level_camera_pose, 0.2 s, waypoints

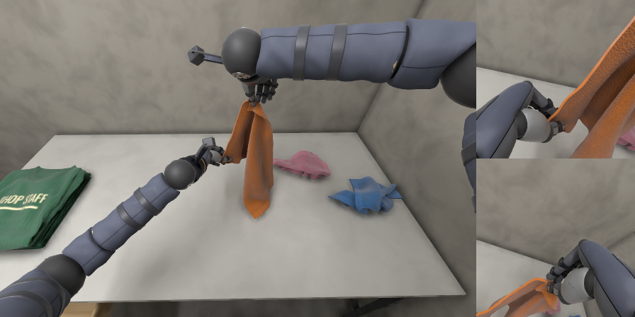R 42 278 506, 8 97 25, 30 -26 92, 0, tips 12 36 125, 21 51 126, 4 52 126, -12 47 121, -28 49 109. L -34 480 487, 70 63 34, 38 7 -92, 0, tips 15 -39 125, 21 -52 126, 5 -51 126, -13 -47 122, -28 -49 109. Base. Head 0 45. Camera 1496, 0 71 71, 100 0 0
R511569376508597525530474592000t500500500i500500500m500500500r500500500l500500500 L491620372570563534538507408000t500500500i500500500m500500500r500500500l500500500 B500500500 E500500

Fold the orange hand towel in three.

R512567377507597525525474593000t507534484i498480490m501489494 L487615372565569532533512406001t504466483i498520491m500509495
